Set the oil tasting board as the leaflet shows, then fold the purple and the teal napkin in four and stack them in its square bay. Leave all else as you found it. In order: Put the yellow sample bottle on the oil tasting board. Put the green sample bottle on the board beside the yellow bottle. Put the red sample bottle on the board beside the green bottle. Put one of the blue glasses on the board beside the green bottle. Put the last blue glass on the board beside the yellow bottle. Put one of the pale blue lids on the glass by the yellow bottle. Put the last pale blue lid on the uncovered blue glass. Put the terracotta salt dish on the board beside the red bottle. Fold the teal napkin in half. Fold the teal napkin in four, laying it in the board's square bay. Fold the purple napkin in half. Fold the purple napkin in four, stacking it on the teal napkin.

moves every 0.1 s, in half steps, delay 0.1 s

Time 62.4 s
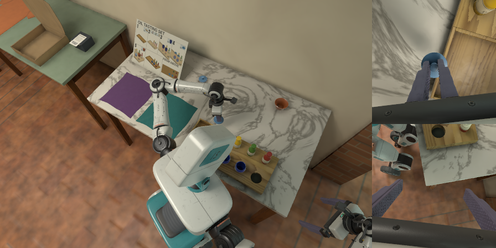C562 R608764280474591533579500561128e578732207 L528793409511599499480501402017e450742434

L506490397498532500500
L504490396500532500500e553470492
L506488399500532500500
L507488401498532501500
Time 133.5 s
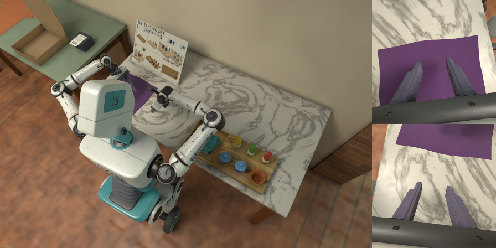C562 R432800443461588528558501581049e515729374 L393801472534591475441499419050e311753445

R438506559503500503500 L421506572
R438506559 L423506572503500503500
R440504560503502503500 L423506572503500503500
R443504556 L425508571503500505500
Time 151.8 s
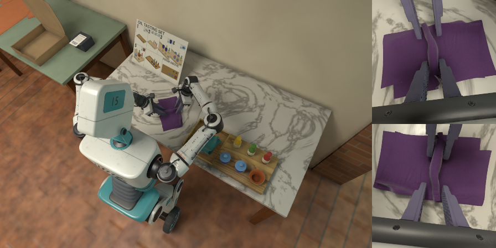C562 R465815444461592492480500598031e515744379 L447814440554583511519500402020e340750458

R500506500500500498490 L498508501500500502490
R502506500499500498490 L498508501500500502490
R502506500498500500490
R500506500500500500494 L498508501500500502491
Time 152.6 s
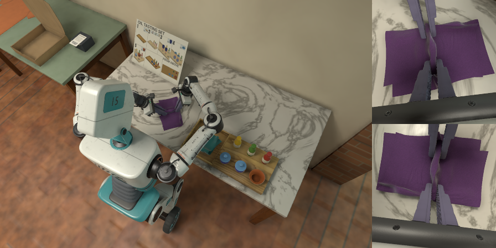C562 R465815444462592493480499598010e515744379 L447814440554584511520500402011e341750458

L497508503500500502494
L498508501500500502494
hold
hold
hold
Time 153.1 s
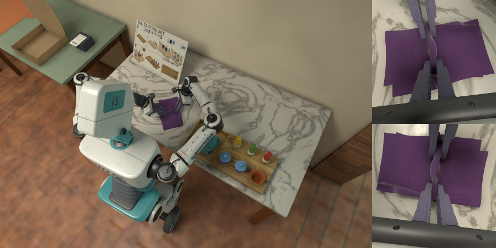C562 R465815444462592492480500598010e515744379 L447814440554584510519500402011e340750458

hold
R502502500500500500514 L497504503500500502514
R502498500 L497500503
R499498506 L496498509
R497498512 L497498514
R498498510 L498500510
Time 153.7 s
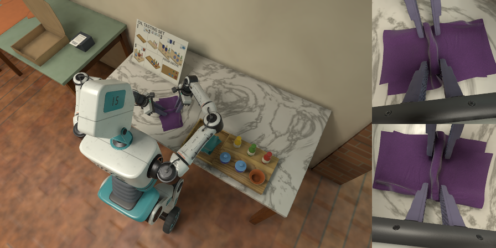C562 R465815445462592492480500598024e515744379 L446814441553584510519500402025e340750458

R499500504
R500504502 L500504500
R500508500500500500492 L500508500500500500492
R501508496 L501508496
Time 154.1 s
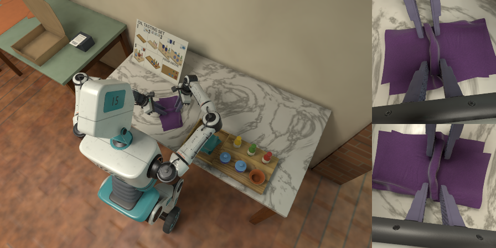C562 R465815446462592492480500598024e514745380 L446814442554584510519500402025e339750458

R502506492500500500490 L502508492500498502490
R504506491 L500508490500500502500
R504506491 L500508492500500502492
R501506494498500500494 L499508494
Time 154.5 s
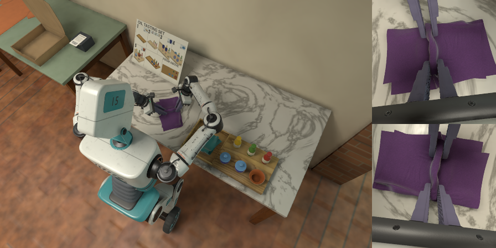C562 R465815445461592493480499598014e515745379 L447814441554584511519500402012e340750458

R501506496
hold
R500506498498500500495 L499508498500500502494
R500506498500500500495
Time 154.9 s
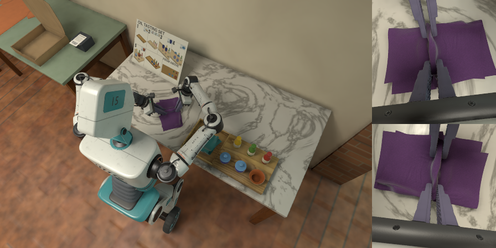C562 R465815444461592492480500598004e515745379 L447814440553584511520500402011e340750458

hold
R502506499
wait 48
L499504498500500502514
L499500496
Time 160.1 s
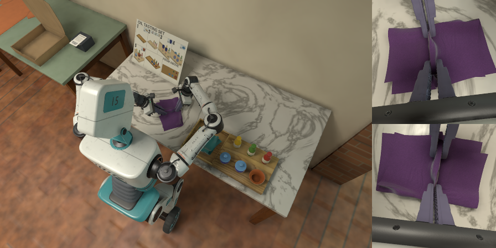C562 R465815444461592493480499598004e516745378 L447814440553584511520501402011e341750458

L502498492
R502506499499500498500 L503498488
L502500490
L501502496
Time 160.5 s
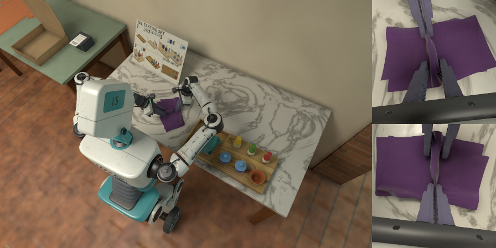C562 R465815444461592493480500598003e515744379 L447814439553584511520500402025e342750458

L500506500
L500508502498502500492
L499508504
L498508508500500500490
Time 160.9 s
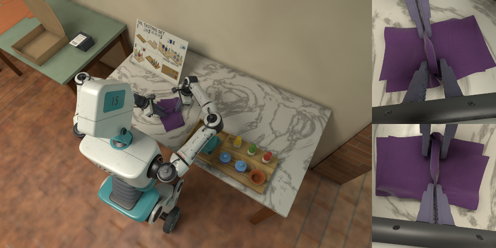C562 R465815444462592493480500598003e515744379 L447814438553584511519500402025e342750458

L498508510500498500491
L496508509
L496508507500500502500
hold
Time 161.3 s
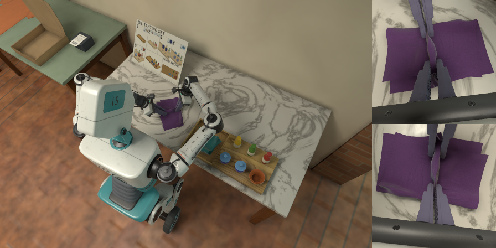C562 R465815444462592493480500598003e515744379 L447814440554583511519500402012e340751458

hold
L499508504500498502490
hold
hold
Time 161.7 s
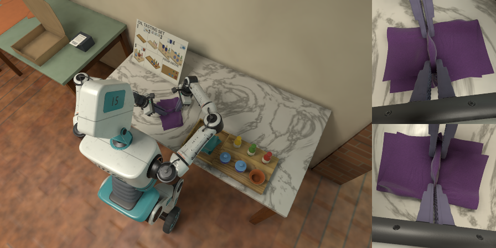C562 R465815444462592493480500598003e515744379 L447814440554584511519500402011e340751458

hold
L500504502500500502514
L499500504e500490500
L498498510
L497498514
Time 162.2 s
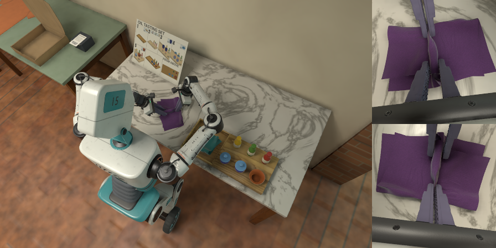C562 R465815444462592493480500598003e515744379 L447814440553584510519500402025e340750458

hold
L501502504
L500506500
L500508498500500500492
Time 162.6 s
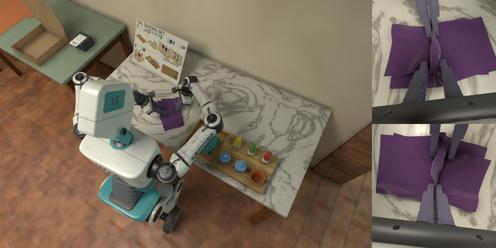C562 R465815444462592493480500598003e515745379 L446814442553584511519500402025e339749458

L501508496
L502508492500500500490
L500508490500500502492
L500508490
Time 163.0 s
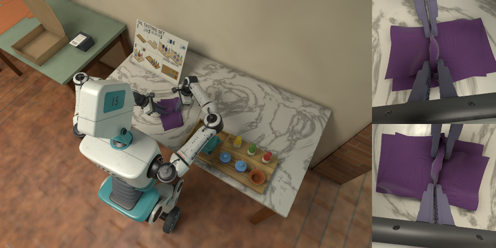C562 R465815444462592493480500598003e515745379 L447814441554584511520501402011e340750458

hold
hold
L499508498498500500494
L499508498498500500494
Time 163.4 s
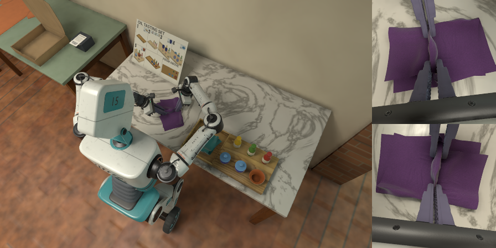C562 R465815444462592493480500598003e515745379 L447814440553584511519501402010e341750458

L499508498500500502495
L499508498500500502495
L499508498498500501495
hold
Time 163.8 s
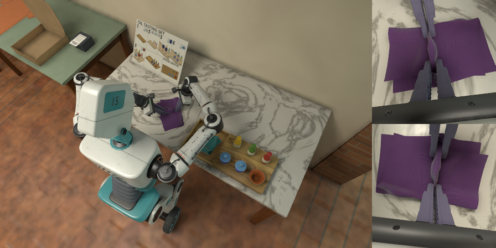C562 R465815444462592493480500598003e515745379 L447814440554583511520501402010e340750458

hold
L498508500500500502500
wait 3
R500490498 L500492500
R500474498 L500476500
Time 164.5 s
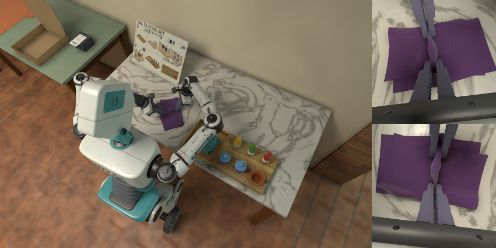C562 R465815444462592492480500598003e515745379 L447814440554584511520500402010e340750458

R498460500 L502460500
R498456500 L500456498
R500454500 L502454500
R500456500 L502456500e501472496
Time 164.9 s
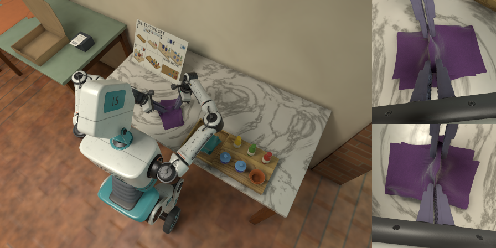C562 R465806444462592492480500598003e515741378 L447806440553584511520500402010e340746458

R498462500 L502462500
R498470500 L500472500
R498484500e496486499 L500484500
hold
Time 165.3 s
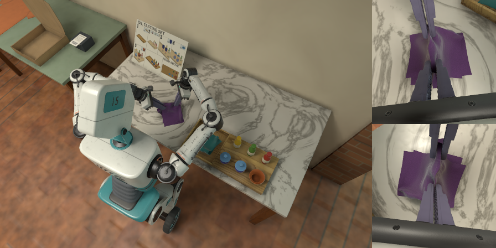C562 R465798444462592492480500598003e514737378 L447798440553584511520500402010e340742457

hold
hold
hold
R498486500 L502500500
R496472499 L506500501
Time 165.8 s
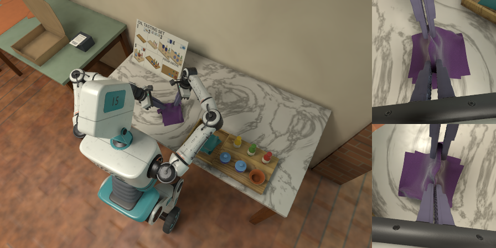C562 R465798444462592492480500598003e514736378 L447798440553584511520500402010e340741457

R496464499 L506500501
R496464499 L506500501
R496466499 L506500501
R496472499
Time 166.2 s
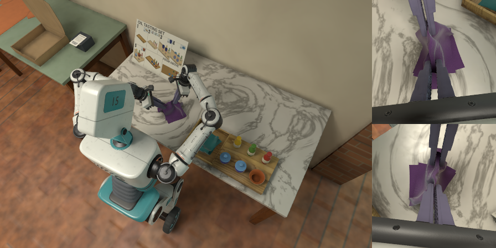C562 R464791444462592492480500598003e513733378 L448798440553584511520500402010e341741457

R498482501 L502502499
hold
hold
hold
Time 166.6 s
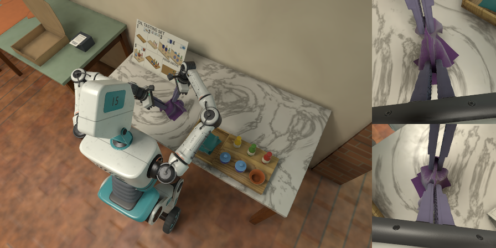C562 R463787444462592492480500598003e512731378 L449798440553584511520500402010e342741457

hold
L500500500500500500540
L500500500500500500540
L500500500500500500540
L500500500500500500540
L500500502500500500540
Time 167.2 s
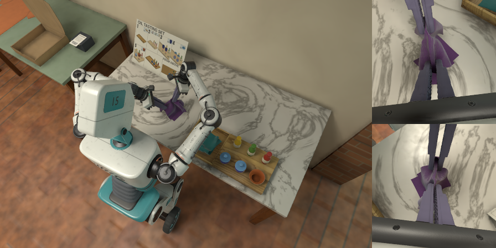C562 R463787444462592492480500598003e512731378 L449798440553584511519500402014e342741457

L500500502500500500540
L500500500
hold
hold
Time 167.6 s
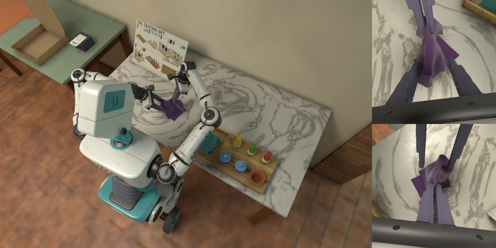C562 R463787444462592492480500598003e512731378 L449798441553584511519500402070e342741457

hold
hold
hold
hold
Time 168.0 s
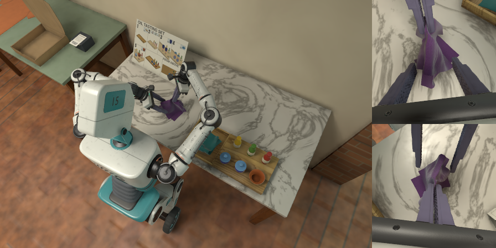C562 R463787444462592492480500598003e512731378 L449798441553584511519500402075e342741457

hold
hold
hold
hold
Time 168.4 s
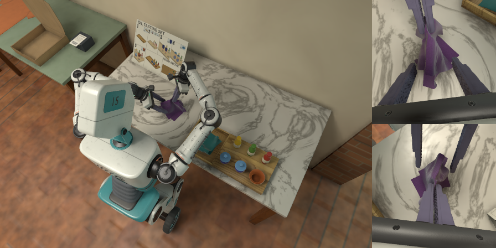C562 R463787444462592492480500598003e512731378 L449798441553584511519500402075e342741457

hold
L482498498
L466498498500500500479
L460502505
L462510512
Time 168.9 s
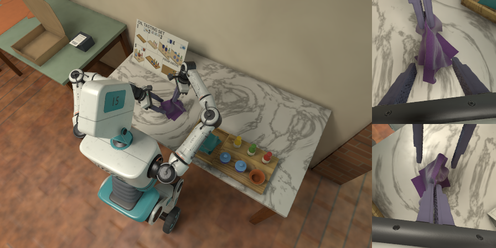C562 R463787444462592492480500598003e512731378 L445797440553584511519500402075e338742456

L473522516
L487528520
L505530515
L515530508
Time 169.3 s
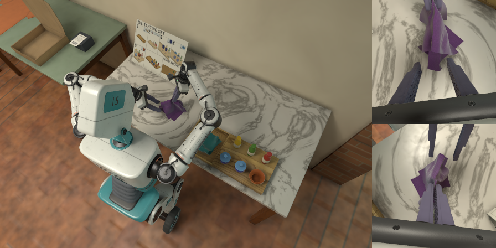C562 R463787444462592492480500598003e512731378 L439802443554584511519500402054e330745455

L516528502e519504507
L516524504500500500489
L512512503
L504504501500500500478
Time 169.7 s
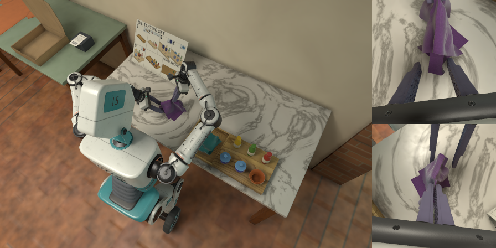C562 R463787444462592492480500598003e512731378 L443808445553584511519500402054e334747456

hold
L498500500500500500487
hold
L502500500500500500490
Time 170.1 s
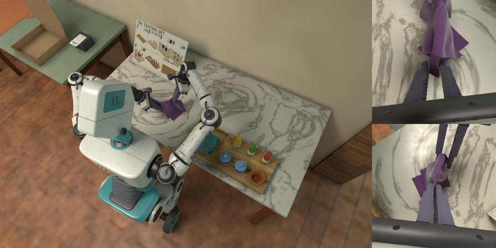C562 R463787444462592492480500598003e512731378 L443808445553584511519500402020e335747456

L500500500
L498500500500500500497
hold
L500500500500500500504
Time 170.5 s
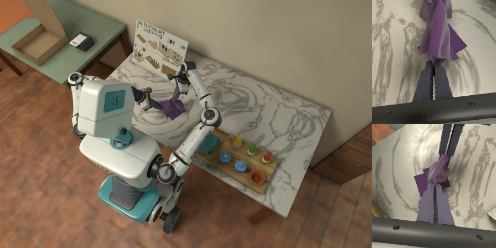C562 R463787444462592492480500598003e512731378 L443808445553584511519500402005e334747456

L500500500500500500495
hold
hold
hold
hold
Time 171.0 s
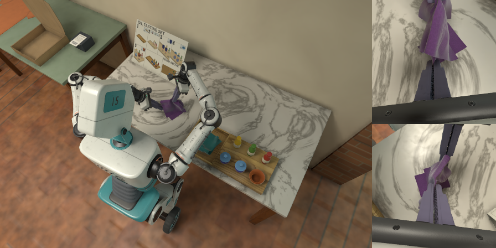C562 R463787444462592492480500598003e512731378 L443808445553584511519500402002e334747456

hold
L491486494
L482470488
L481462485
L483462486
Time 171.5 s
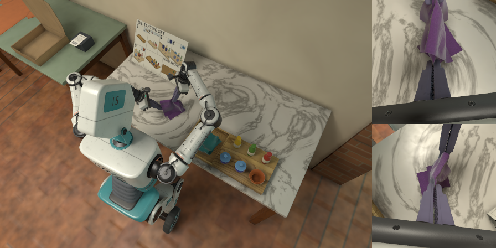C562 R463787444462592492480500598003e512731378 L441805444553584511519500402002e332746455

L485460486
L487458487
L491456487
L493458488
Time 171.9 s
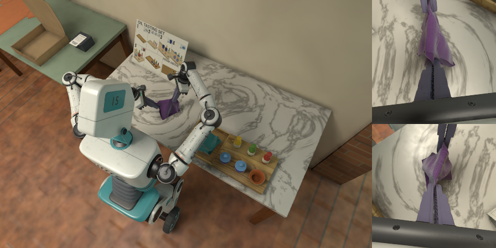C562 R463787444462592492480500598003e512731378 L437796440553584511520500402002e329742454

L495460488e497478495
L498466491e499478496
L499480496
hold
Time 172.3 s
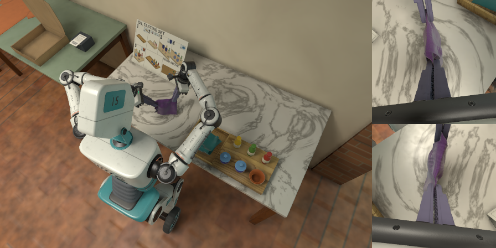C562 R463787444462592492480500598003e512731378 L437787438553584511519500402002e329738453

hold
hold
hold
hold
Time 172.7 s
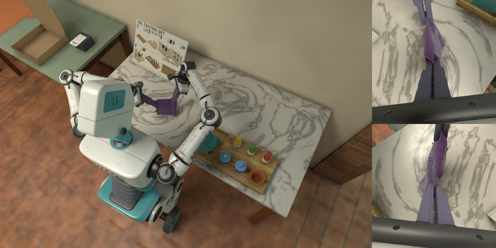C562 R463787444461592492480500598003e512731378 L437786438553584511519500402002e329737453

hold
hold
hold
hold
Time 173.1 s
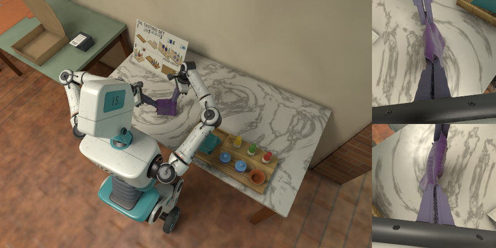C562 R463787444461592492480500598003e512731378 L437786438553584511519500402002e329737453

hold
hold
hold
hold
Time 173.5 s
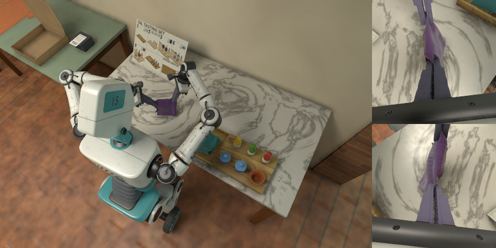C562 R463787444461592492480500598003e512731378 L437786438553584511519500402002e329737453

hold
hold
hold
R521486491500506500500 L514486495500504500500
R540470481500510500500 L531470491500510500500
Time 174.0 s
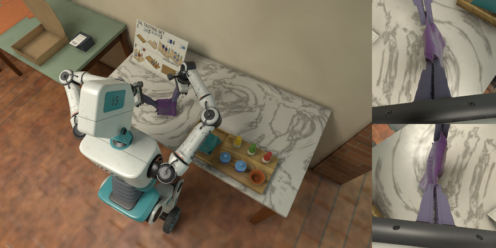C562 R463786443461592492481500598003e512731378 L437786438553584510519500402002e329737453

R554458474500514498500 L546456486500516500500
R561452469500518498500 L555452486500518500500
R566454464500520498500 L560454483500520500500
R571462461500522498500e535480439 L566462483500520498500
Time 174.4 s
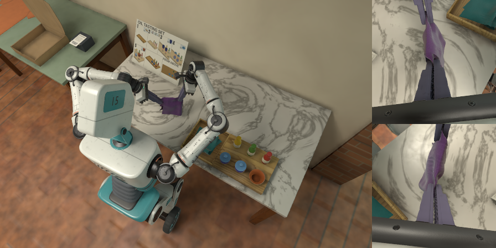C562 R474777437461592497492500600003e519728369 L448777435553584504507500400002e339733455

R578476457498524500500e537488431 L575474481500524498500
R585488453498526500500 L581486478499526498500
R588496451500528500500 L588496478499526498500
R588498449499528498500 L590498478500528498500e588502494
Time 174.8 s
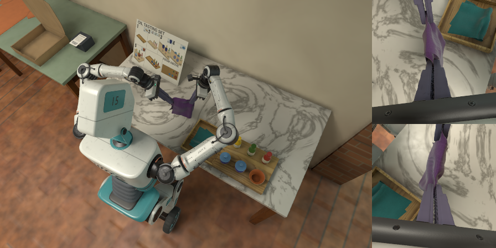C562 R491772428461592505511500599003e527726354 L464772430553584493489499401002e356731456

R588500449499528498500 L590500478500528498500
R586502451498526500500 L590500478500526498500
R583500452498526500500e516510432 L590500476500526498500
R584500450499528498500 L592502477500526498500
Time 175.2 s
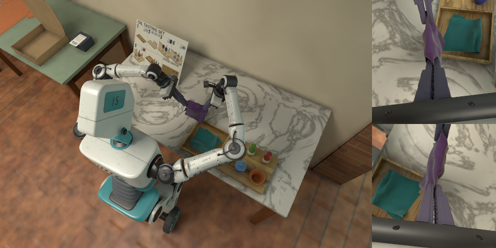C562 R510772417462592512532500595003e534730338 L484772425551584482468499405002e376732454

R582500450500528498500 L591502479500526498500
R579502453500526498500 L590504478500526498500
R564510456498522500500 L575512477500522498500
R547522460498518500500 L555522478502518499500
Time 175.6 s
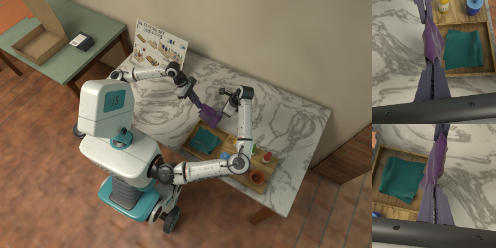C562 R528772406466592520551500586003e536733323 L504772419546584471449498414002e398735445

R521536466 L526536479502510499500
R499546471499504498500 L501548480
R484548473 L486550480500500498500
R478548470 L479548474
